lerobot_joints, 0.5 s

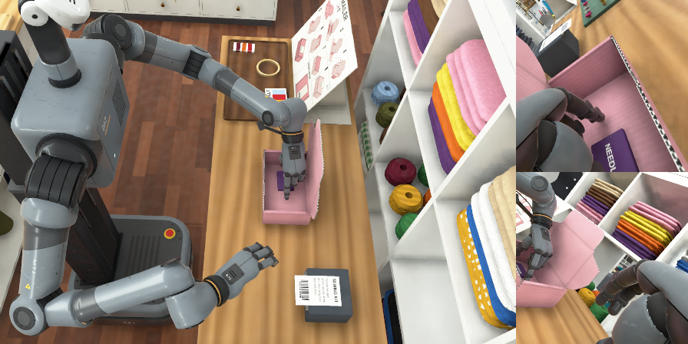R joints -18 40 23 132 86 -59 -33, 474 -303 985, 38 33 -86, 65 56 51, 59, tips 17 9 124, 27 85 125, 6 85 124, -16 85 121. L joints 40 32 -41 91 70 -68 -35, 579 31 844, 1 0 -100, -19 98 0, 69, tips 17 12 122, 29 -103 124, 6 -44 75, -13 -40 66. Torso joints 654. Base. Camera 439 -703 1991, 4 55 -83, 100 1 5
{"right_j1.pos": -18.1, "right_j2.pos": 40.5, "right_j3.pos": 23.1, "right_j4.pos": 132.1, "right_j5.pos": 86.5, "right_j6.pos": -58.7, "right_j7.pos": -33.1, "right_grip.pos": 62, "right_thumb_x.pos": 16.8, "right_thumb_y.pos": 8.7, "right_thumb_z.pos": 123.5, "right_index_x.pos": 27.0, "right_index_y.pos": 84.7, "right_index_z.pos": 124.5, "right_middle_x.pos": 5.6, "right_middle_y.pos": 84.5, "right_middle_z.pos": 124.3, "right_ring_x.pos": -16.0, "right_ring_y.pos": 85.0, "right_ring_z.pos": 121.1, "left_j1.pos": 39.7, "left_j2.pos": 31.7, "left_j3.pos": -41.1, "left_j4.pos": 91.2, "left_j5.pos": 70.2, "left_j6.pos": -67.7, "left_j7.pos": -34.7, "left_grip.pos": 72, "left_thumb_x.pos": 16.8, "left_thumb_y.pos": 12.0, "left_thumb_z.pos": 122.1, "left_index_x.pos": 28.8, "left_index_y.pos": -103.5, "left_index_z.pos": 124.4, "left_middle_x.pos": 5.6, "left_middle_y.pos": -43.5, "left_middle_z.pos": 74.6, "left_ring_x.pos": -13.1, "left_ring_y.pos": -39.8, "left_ring_z.pos": 66.2, "t1.pos": 654.0, "forward.pos": 0.0, "left.pos": 0.0, "turn_left.pos": 0.0}

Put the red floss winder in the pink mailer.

{"right_j1.pos": -18.2, "right_j2.pos": 40.4, "right_j3.pos": 23.1, "right_j4.pos": 132.2, "right_j5.pos": 86.5, "right_j6.pos": -58.7, "right_j7.pos": -33.1, "right_grip.pos": 62, "right_thumb_x.pos": 16.9, "right_thumb_y.pos": 8.3, "right_thumb_z.pos": 123.5, "right_index_x.pos": 26.9, "right_index_y.pos": 84.9, "right_index_z.pos": 124.5, "right_middle_x.pos": 5.6, "right_middle_y.pos": 84.7, "right_middle_z.pos": 124.3, "right_ring_x.pos": -15.9, "right_ring_y.pos": 84.4, "right_ring_z.pos": 121.1, "left_j1.pos": 40.8, "left_j2.pos": 33.8, "left_j3.pos": -39.1, "left_j4.pos": 96.1, "left_j5.pos": 71.3, "left_j6.pos": -71.3, "left_j7.pos": -31.0, "left_grip.pos": 72, "left_thumb_x.pos": 17.1, "left_thumb_y.pos": 11.9, "left_thumb_z.pos": 122.4, "left_index_x.pos": 28.6, "left_index_y.pos": -104.9, "left_index_z.pos": 123.9, "left_middle_x.pos": 5.6, "left_middle_y.pos": -43.6, "left_middle_z.pos": 74.6, "left_ring_x.pos": -13.1, "left_ring_y.pos": -39.8, "left_ring_z.pos": 66.3, "t1.pos": 654.0, "forward.pos": 0.0, "left.pos": 0.0, "turn_left.pos": 0.0}
